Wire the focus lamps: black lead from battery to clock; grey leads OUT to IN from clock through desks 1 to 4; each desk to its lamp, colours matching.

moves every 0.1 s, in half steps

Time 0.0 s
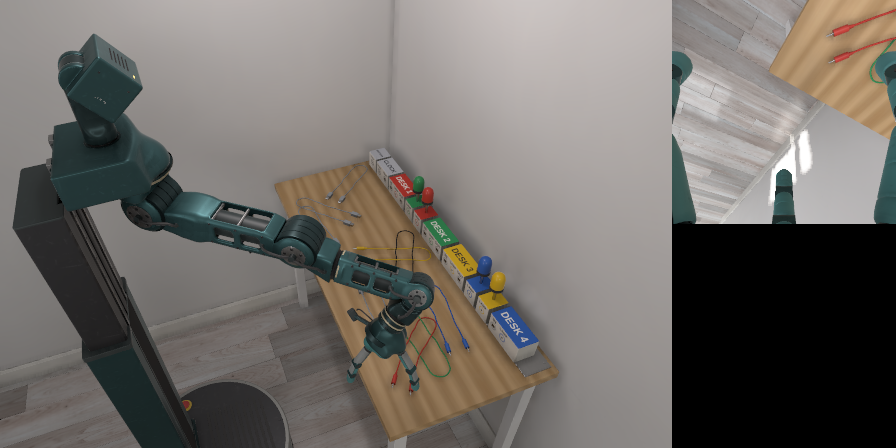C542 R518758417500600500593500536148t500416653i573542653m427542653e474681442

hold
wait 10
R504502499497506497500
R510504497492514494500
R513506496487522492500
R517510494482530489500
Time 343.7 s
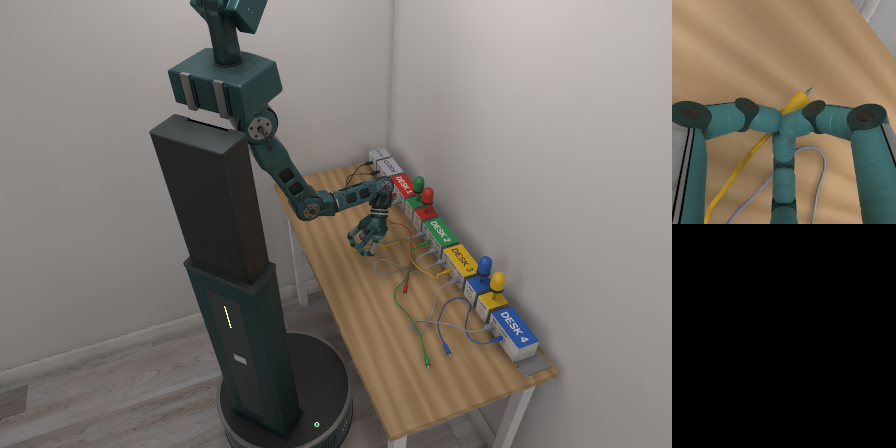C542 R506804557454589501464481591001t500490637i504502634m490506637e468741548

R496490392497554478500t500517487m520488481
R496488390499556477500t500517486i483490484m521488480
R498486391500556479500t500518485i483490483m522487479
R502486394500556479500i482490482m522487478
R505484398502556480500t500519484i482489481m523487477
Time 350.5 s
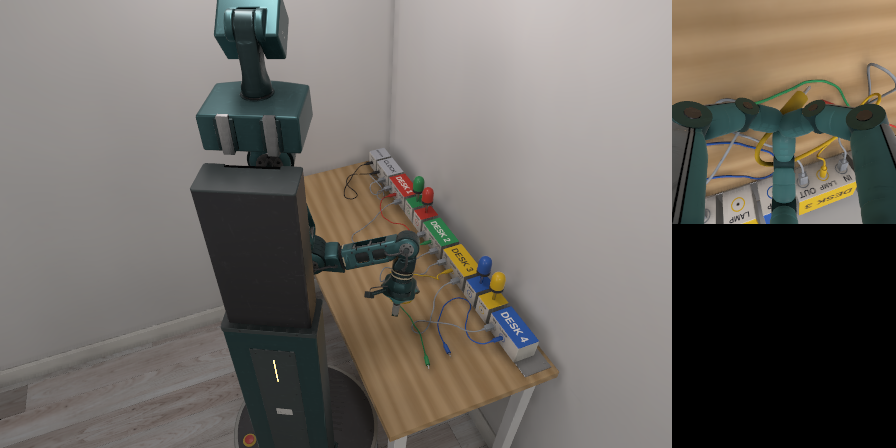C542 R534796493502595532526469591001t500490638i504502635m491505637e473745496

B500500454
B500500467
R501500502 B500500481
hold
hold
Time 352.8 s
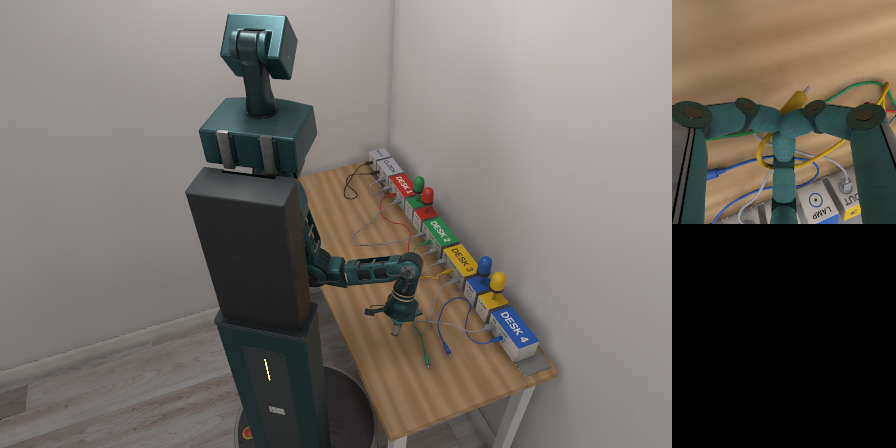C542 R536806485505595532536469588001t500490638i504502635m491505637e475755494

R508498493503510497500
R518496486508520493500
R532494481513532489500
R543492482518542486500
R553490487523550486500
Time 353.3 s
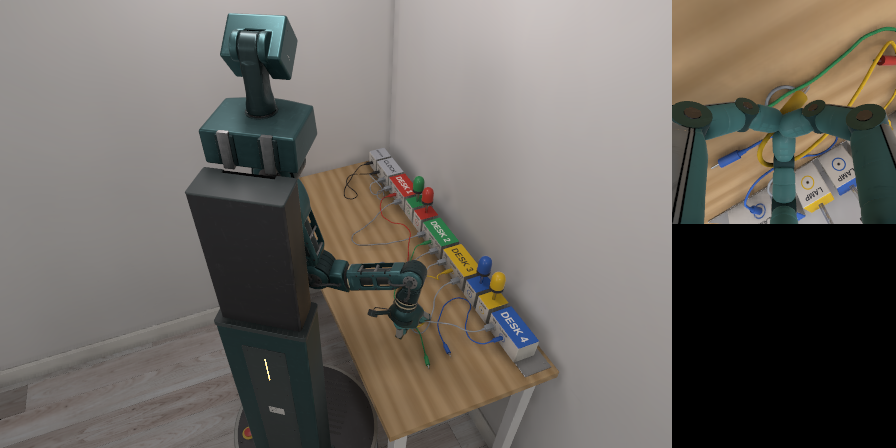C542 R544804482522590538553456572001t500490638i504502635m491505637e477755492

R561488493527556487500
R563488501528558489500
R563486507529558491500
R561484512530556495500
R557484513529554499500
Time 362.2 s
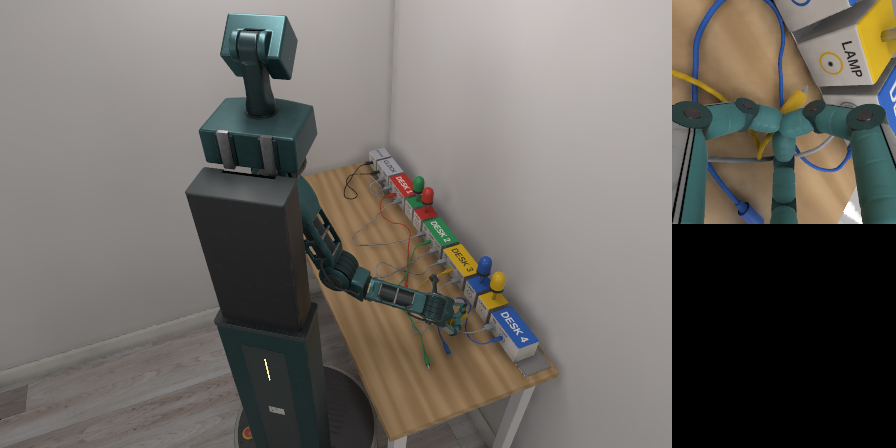C542 R581810489568569525562464430001t500490638i504502635m491505637e492749485

R527500512506504486500
R531498511503502491500
R529498512502500493500
R524500509501500497500
R519498506
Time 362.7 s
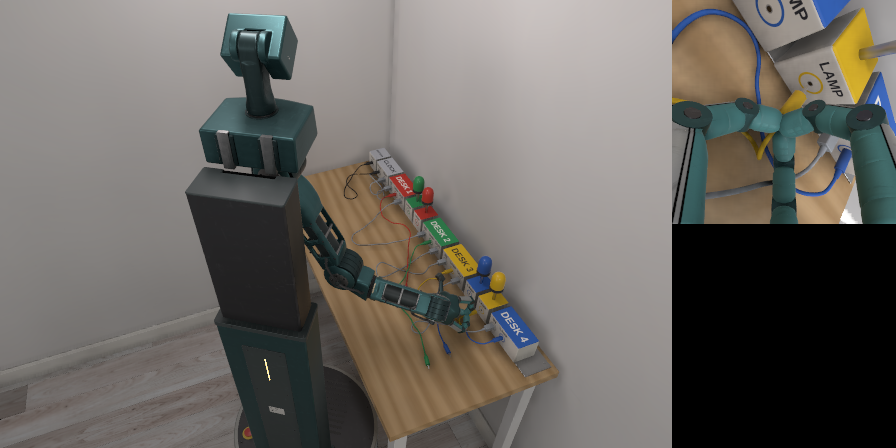C542 R588809492573564526559462429001t500490638i504502635m491505637e495748485

R514498504
R512500505
R510500505
Rt500519484i481489480m523487477
R507498502t500521482i479488477m525486474
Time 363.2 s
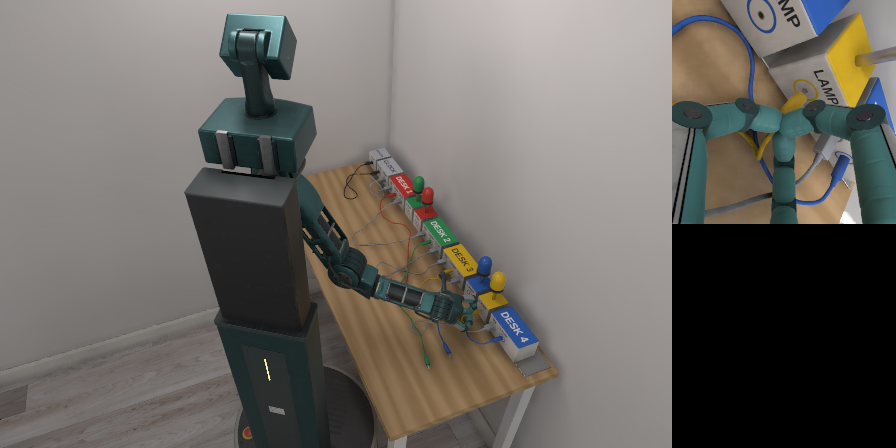C542 R590809493573564526559462429001t500490638i504502635m491505637e498747484

Rt500523479i477487473m527485470
Ri476486471m528484468
Ri476486472
hold
hold
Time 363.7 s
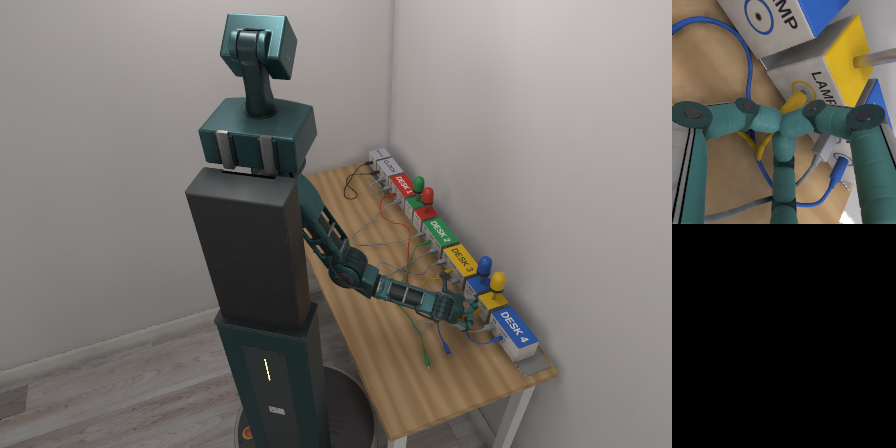C542 R590809493573564526559462429000t500490638i504502635m491505637e498746484

Rm527484469
Rt500520483i480488478m524486475
Rt500519485i481489481m522487478
Rt500521482i479488477m525486474
Rt500522481i478487475m526485472
Rt500522480i477487474m526485471
Rt500519484i481489480m523487477
Rt500518485i482490482m522487479
hold
R505500503
R512498505
R517494507t500519484i481489480m523487477
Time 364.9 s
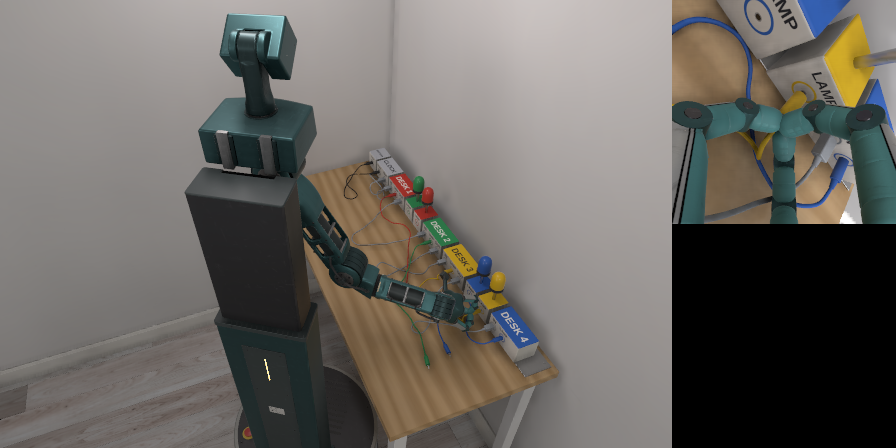C542 R591809493572564526559462429000t500490638i504502635m491505638e499746484

R524494509t500521481i479488476m525486473
R528494510t500523479i477487473m527484470
R533492510t500524478i476486471m528484468
R531490511i476486472
hold
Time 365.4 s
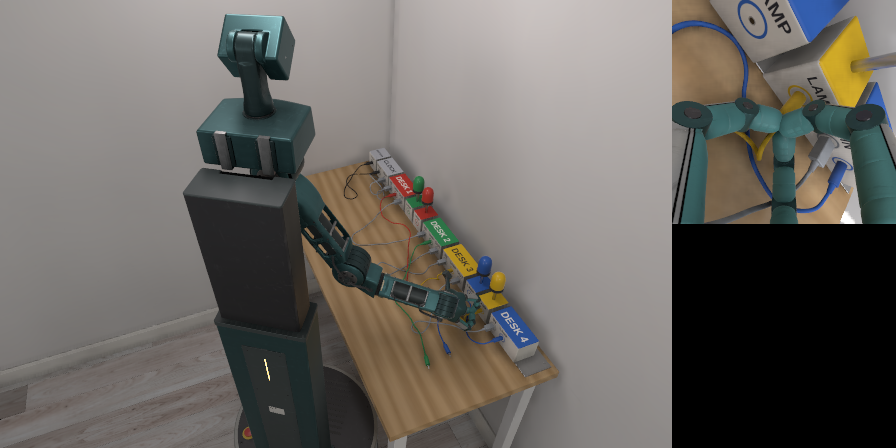C542 R592809493571565526559463428001t500490638i504502635m490505637e502745484

R526490510
R519494506
R512496505
R504500501
R501502502
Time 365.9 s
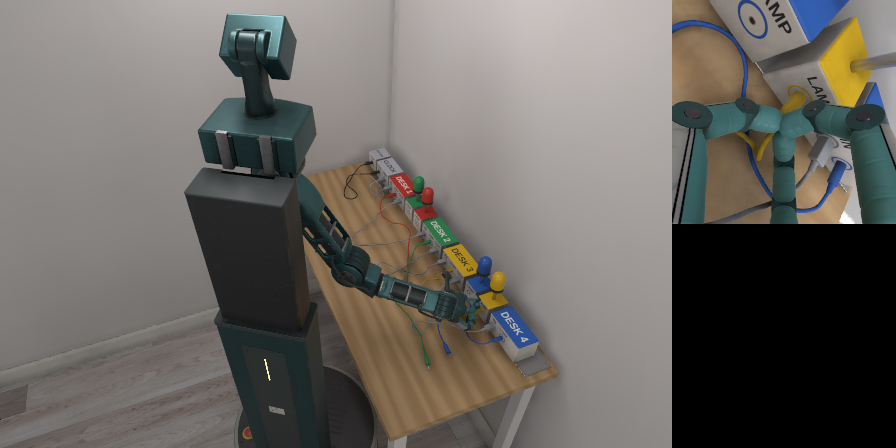C542 R592809493572564526559462429000t500490638i504502635m491505638e500745484

R501502502
hold
R500500500
hold
Rt500522480i478487475m526485471
Rt500512489i489494488m516491485
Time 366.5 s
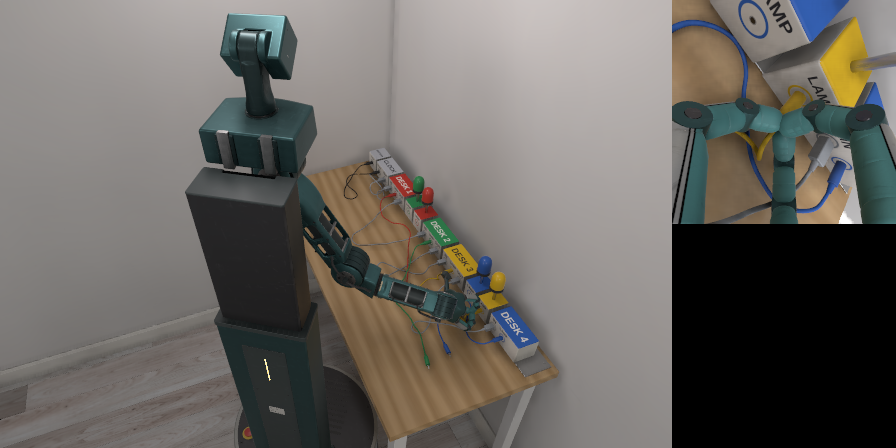C542 R592809493573564526559462429000t500490638i504502635m491505638e500746484

Rt500500496i503502498m502499495
Rt500495499i509505501m497502499
R501500502t500495499m496502499
Rt500495501m495503501
R498500501t500498500m498501500
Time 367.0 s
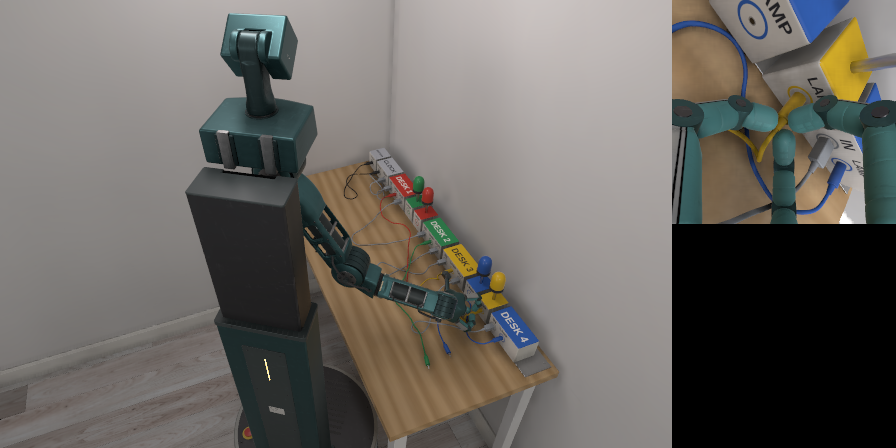C542 R592809494573564526559462429012t500485636i512507636m488507636e500746484

hold
R498498501t500495500i505503500m496502500
R497492499
R495484497t500496500
R492476496
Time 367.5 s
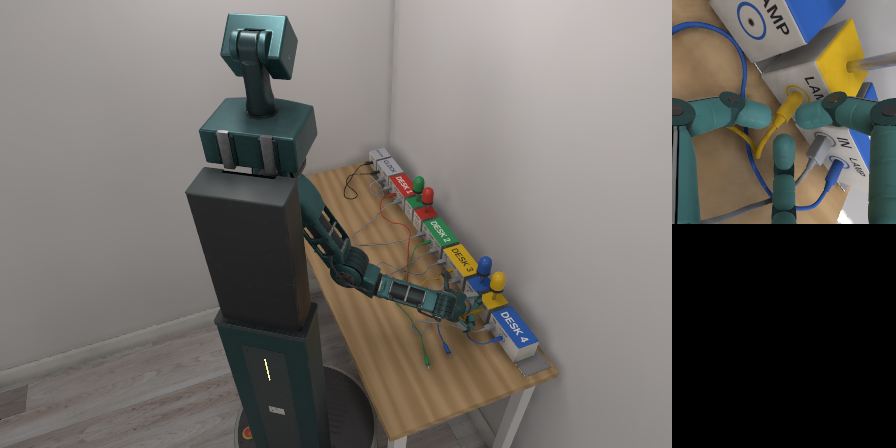C542 R591808493573564526559462429023t500480636i517510636m483510636e499746485

R489472497501506502500
R486476496504516505500
R482480495505526509500
R479478492506536511500
R472478490506544513500
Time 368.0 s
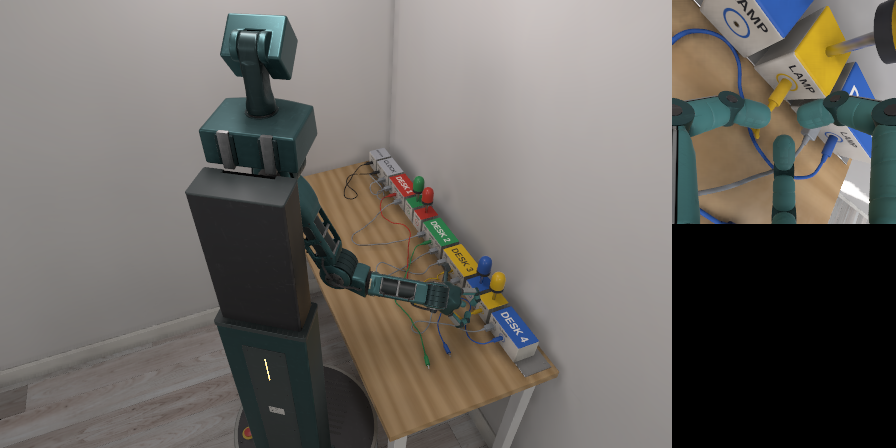C542 R587801491572567515547467418024t500479636i517510636m483510637e491750487

R467482490509550514500
R467486488508552512500
R466490486506554513500
R467496488506554511500
R467500488504556511500
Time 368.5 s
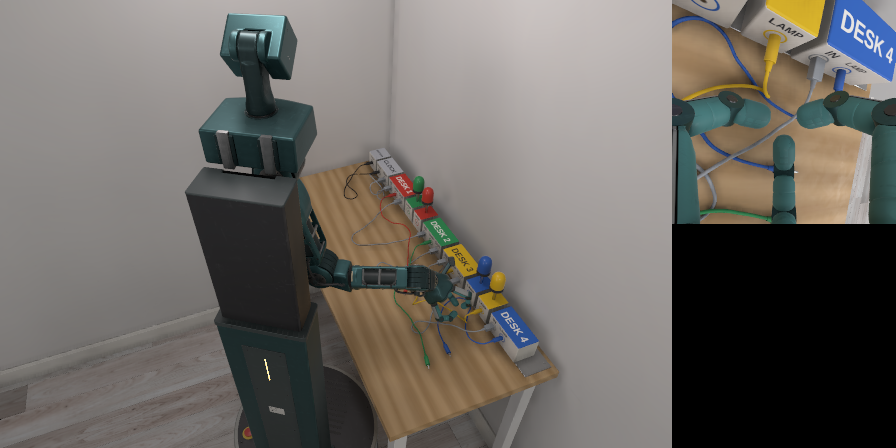C542 R578798487564575487508476403024t500479636i517510636m483510637e478754492

R467502488503556510500
R466502486503554510500
R466506486503554510500
R468506485501554508500
R470508485501552508500
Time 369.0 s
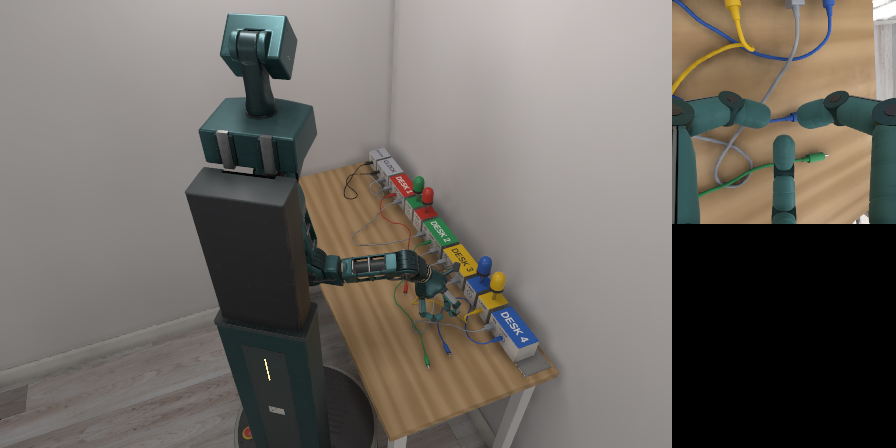C542 R569799483544581461463477410024t500479636i517510636m483510637e472756496

R472508484501552508500
R474510483498550507500
R480512483498546507500
R487510485497538505500
R492508488497530505500
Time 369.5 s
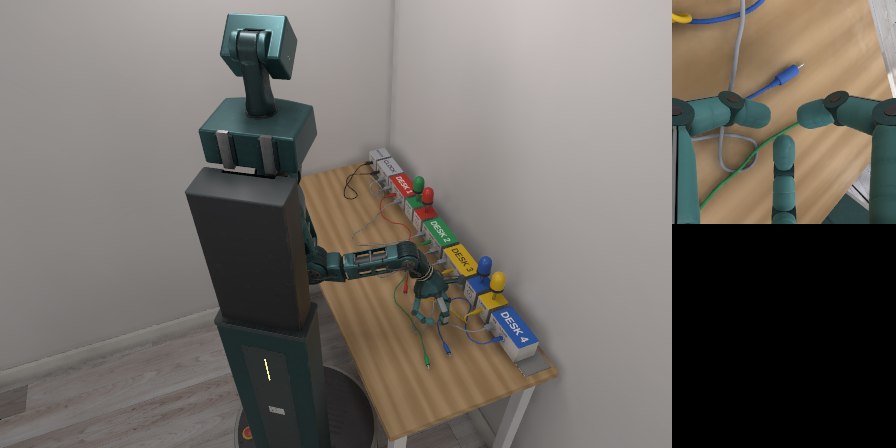C542 R563802478520582446431473433024t500479636i517510636m483510637e473756497

R496506493499518503500
R499504496500508500500
R500500500500502500500
hold
R500500500
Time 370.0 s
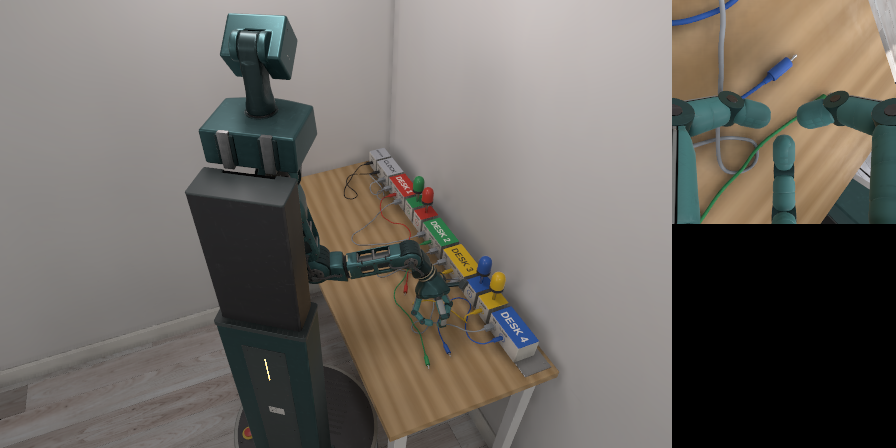C542 R562803477514582444426471439024t500479636i517510636m483510637e475755497

R504506494
R512512484
R519524475497500499500
R524536469493502498500
R522544472
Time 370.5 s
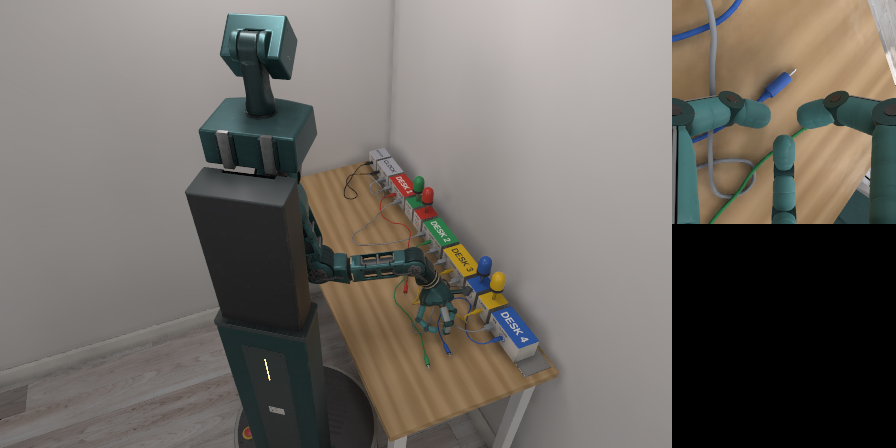C542 R565808473514581443425470440024t500479636i517510636m483510637e478755496

R518544477
R508538487
R504528494
R501520497
R499516498
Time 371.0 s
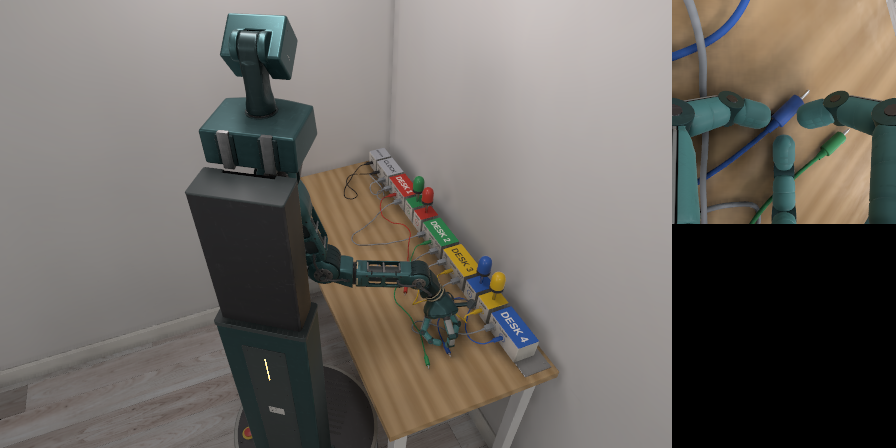C542 R568816469514580442425470441024t500479636i517510636m483510637e482754496

R500510500
hold
Rt500505500i496498500m504498500
hold
Rt500505500i496498500
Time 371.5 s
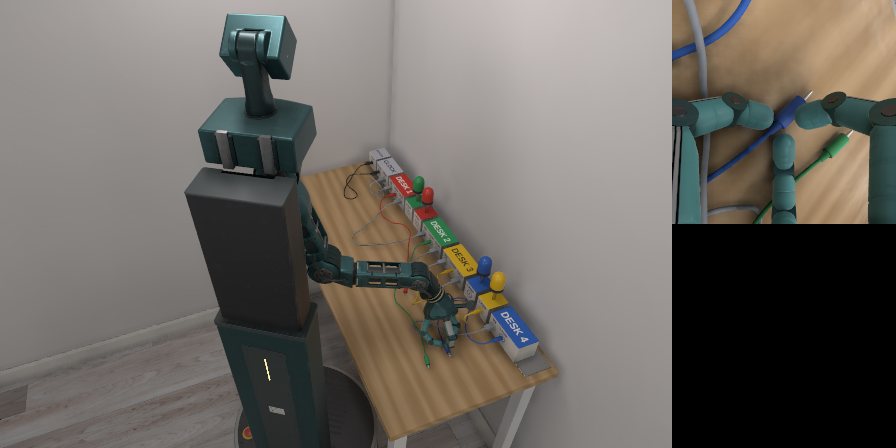C542 R568817469514580442425470441018t500483636i515509636m485509636e482754495

Rt500504500i496498500m504498500
Rt500504500i496498500
Rt500504500i496498500m504498501
Rt500504500i496498500m504498501
Rt500504500i496498500
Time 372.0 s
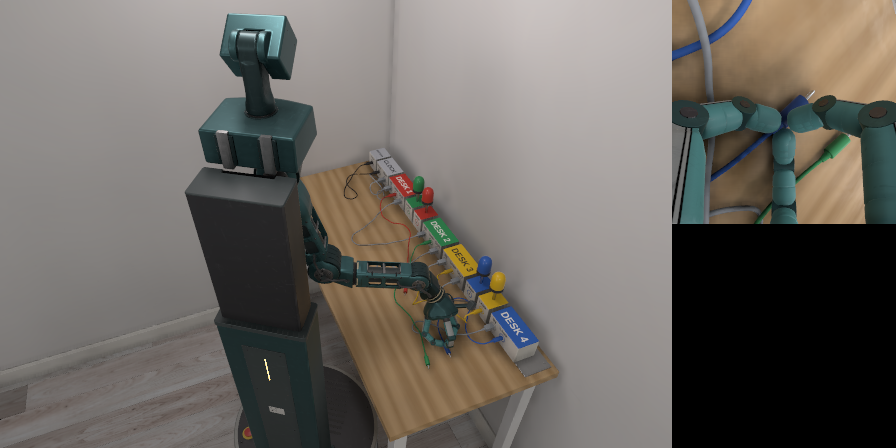C542 R568817469514580442425470441007t500488637i510506636m489506637e482754495

Rt500504497i495497496m505497496
Rt500504497i495497497
Rt500505497i494497497m506496496
Ri496497498m507496495
R499500498t500505497i497498499
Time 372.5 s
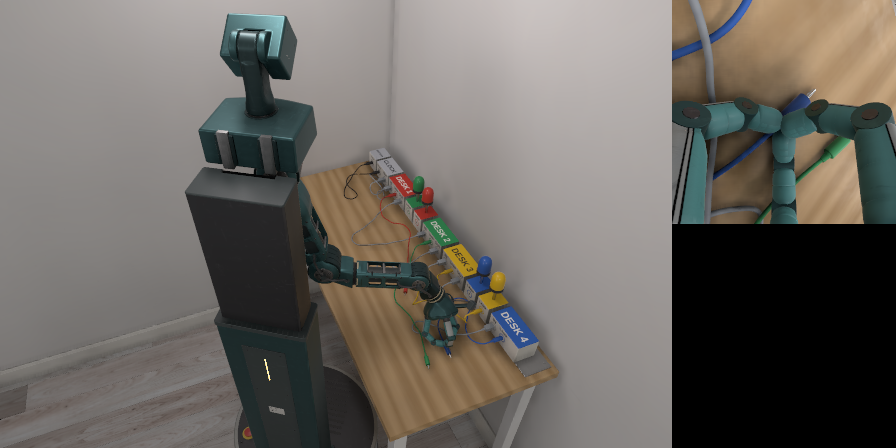C542 R568817469514580442425470441002t500489637i505503634m490506637e482754496

R499494498t500506496i496498498m508495494
R499486503
R494478508t500507495i495497497m509495493
R490470514i494497496m510494492
R485464519t500508494m511494492
